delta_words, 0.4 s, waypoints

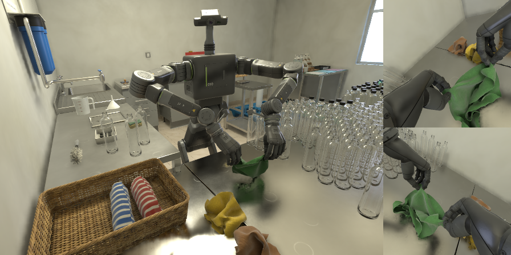R 163 466 757, 20 97 16, 63 0 -77, 0, tips 14 46 122, 20 56 125, 4 54 125, -12 50 122, -27 52 110. L 312 473 788, -17 99 -1, -7 0 100, 0, tips 16 -48 120, 22 -60 126, 4 -57 124, -13 -54 122, -28 -55 109. Base. Camera 604, -2 38 93, 100 4 0

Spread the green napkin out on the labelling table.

R right 2 up 35 away 2 tipleft 1t504521489i499484493m501493497r500501500l500500500 L right 1 up 45 away 10 ccw 1 tipleft 1t503481490i498518493m500505498r500500500l500500500 B500500500
